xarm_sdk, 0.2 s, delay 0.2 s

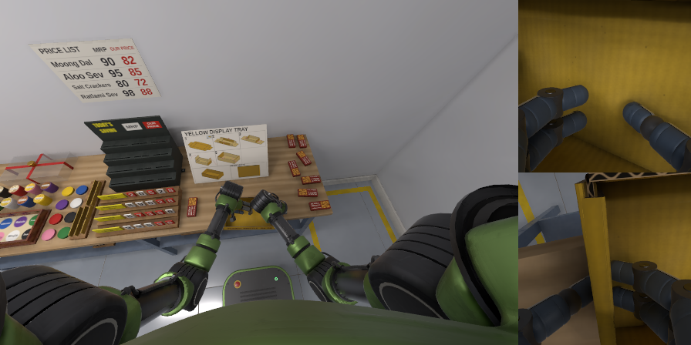R 414 -127 21, 13 1 -99, 10 99 3, 3, tips 0 -11 141, 12 10 144, -12 10 144. L 441 19 30, -5 -45 -89, 11 88 -46, 28, tips 0 23 146, 12 -21 146, -12 -21 146. Base. Camera 97 -10 945, 52 -6 -85, -12 -99 0
right.set_servo_cartesian([414.3, -127.2, 21.1, 178.5, 7.4, 174.0])
right.set_gripper_position(23)
right.move_thumb(0.0, -10.8, 141.5)
right.move_index(11.5, 9.9, 143.9)
right.move_middle(-11.5, 9.7, 144.0)
left.set_servo_cartesian([440.7, 18.7, 29.6, -152.9, 0.4, 173.2])
left.set_gripper_position(185)
left.move_thumb(0.0, 23.4, 145.8)
left.move_index(11.5, -21.1, 146.4)
left.move_middle(-11.5, -21.2, 146.3)
base.move(0.0, 0.0, 0.0)

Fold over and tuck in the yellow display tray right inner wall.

right.set_servo_cartesian([414.8, -127.7, 21.0, 175.8, 7.4, 174.1])
right.set_gripper_position(0)
right.move_thumb(0.0, 8.7, 131.3)
right.move_index(11.5, -3.3, 138.5)
right.move_middle(-11.5, -4.6, 137.7)
left.set_servo_cartesian([437.9, 19.3, 19.1, -152.3, 0.1, 173.2])
left.set_gripper_position(331)
left.move_thumb(0.0, 44.7, 149.5)
left.move_index(11.5, -20.3, 146.4)
left.move_middle(-11.5, -21.1, 146.4)
